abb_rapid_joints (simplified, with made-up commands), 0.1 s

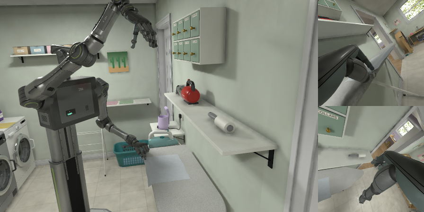R joints 122 7 33 14 -114 26, 708 42 1733, 0 0 -100, 100 0 0, 114, tips 18 -13 147, 25 124 148, 5 125 149, -15 125 145, -33 123 122. L joints -30 21 101 133 -25 -117, 387 356 887, 67 -22 -71, -68 22 -70, 0, tips 18 -43 148, 19 -65 150, 7 -52 88, -12 -48 79, -26 -47 71. Torso joints 932. Camera 1395 -790 1710, -57 78 -26, 81 58 -5
T_ROB_R: MoveAbsJ [122.1,7.0,33.0,13.5,-113.9,26.5], v10, fine, tool0;
T_ROB_R: g_MoveTo 114.2;
T_ROB_R: Set_thumb [17.7,-12.7,147.0];
T_ROB_R: Set_index [25.1,124.1,148.4];
T_ROB_R: Set_middle [4.7,124.6,149.1];
T_ROB_R: Set_ring [-14.9,125.1,144.7];
T_ROB_R: Set_little [-33.4,122.9,122.4];
T_ROB_L: MoveAbsJ [-30.4,20.9,101.3,132.7,-24.8,-116.6], v10, fine, tool0;
T_ROB_L: g_MoveTo 0.0;
T_ROB_L: Set_thumb [18.1,-42.9,148.2];
T_ROB_L: Set_index [19.2,-65.2,149.9];
T_ROB_L: Set_middle [7.3,-51.7,88.0];
T_ROB_L: Set_ring [-11.7,-48.2,78.9];
T_ROB_L: Set_little [-25.5,-46.7,70.6];
Set_torso [932.2];

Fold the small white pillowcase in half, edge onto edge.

T_ROB_L: MoveAbsJ [-30.4,21.1,101.7,132.5,-24.6,-116.2], v20, fine, tool0;
T_ROB_L: g_MoveTo 0.2;
T_ROB_L: Set_thumb [18.1,-47.9,148.2];
T_ROB_L: Set_index [20.2,-59.2,148.9];
T_ROB_L: Set_middle [7.3,-51.8,88.7];
T_ROB_L: Set_ring [-11.7,-48.2,79.1];
T_ROB_L: Set_little [-25.1,-46.0,70.0];
